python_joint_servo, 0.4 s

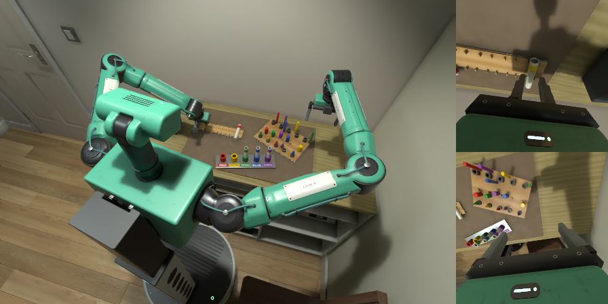R joints 113 53 -104 80 -77 97 -164, 649 -412 282, -1 0 -100, 18 -98 -1, 110. L joints 107 33 -127 113 -116 61 -80, 597 167 62, 42 8 -90, -18 98 1, 30. Torso joints 649. Base. Camera -183 -379 1044, 53 27 -80, 44 -90 -1
right.servo_j([1.970, 0.926, -1.808, 1.404, -1.347, 1.693, -2.859])
right.gripper.move(0.110)
left.servo_j([1.868, 0.575, -2.213, 1.981, -2.031, 1.069, -1.392])
left.gripper.move(0.030)
torso.move(0.649)
base.move(0.000, 0.000, 0.000)

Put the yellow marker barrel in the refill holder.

left.servo_j([1.822, 0.568, -2.213, 1.965, -2.084, 1.063, -1.367])
